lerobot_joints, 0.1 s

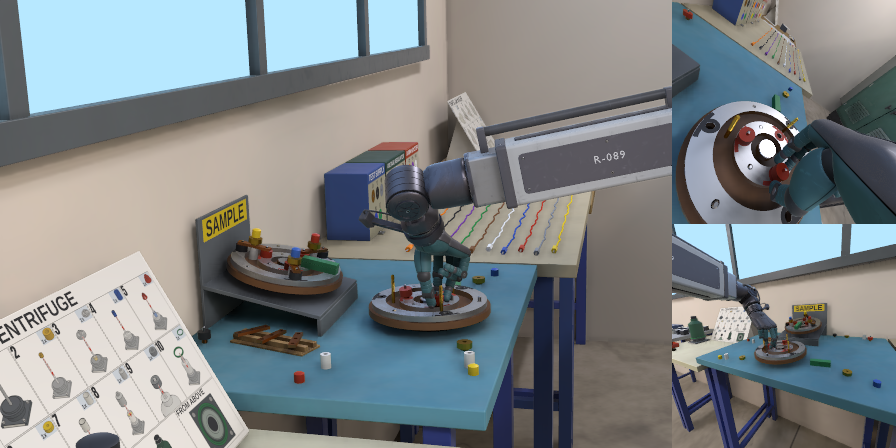R joints -7 79 27 -33 -97 118, 519 -52 906, 0 -1 -100, -34 -94 1, 21, tips 14 29 122, 24 65 123, 6 65 122, -8 28 65, -17 31 57. Torso joints 700. Base. Camera 248 1480 1369, 27 -94 -21, -96 -27 -4
{"j1.pos": -6.8, "j2.pos": 79.1, "j3.pos": 26.7, "j4.pos": -33.2, "j5.pos": -96.7, "j6.pos": 118.0, "grip.pos": 22, "thumb_x.pos": 13.9, "thumb_y.pos": 28.9, "thumb_z.pos": 122.1, "index_x.pos": 24.1, "index_y.pos": 64.6, "index_z.pos": 123.0, "middle_x.pos": 5.7, "middle_y.pos": 64.7, "middle_z.pos": 122.0, "ring_x.pos": -7.6, "ring_y.pos": 28.2, "ring_z.pos": 65.2, "little_x.pos": -16.8, "little_y.pos": 30.8, "little_z.pos": 56.6, "t1.pos": 700.3, "forward.pos": 0.0, "left.pos": 0.0, "turn_left.pos": 0.0}

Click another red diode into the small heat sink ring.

{"j1.pos": -6.6, "j2.pos": 80.1, "j3.pos": 24.8, "j4.pos": -32.8, "j5.pos": -97.3, "j6.pos": 117.3, "grip.pos": 31, "thumb_x.pos": 14.9, "thumb_y.pos": 25.9, "thumb_z.pos": 122.1, "index_x.pos": 24.1, "index_y.pos": 69.3, "index_z.pos": 122.7, "middle_x.pos": 5.8, "middle_y.pos": 69.7, "middle_z.pos": 123.0, "ring_x.pos": -8.6, "ring_y.pos": 29.2, "ring_z.pos": 71.2, "little_x.pos": -17.8, "little_y.pos": 30.8, "little_z.pos": 64.6, "t1.pos": 700.5, "forward.pos": 0.0, "left.pos": 0.0, "turn_left.pos": 0.0}
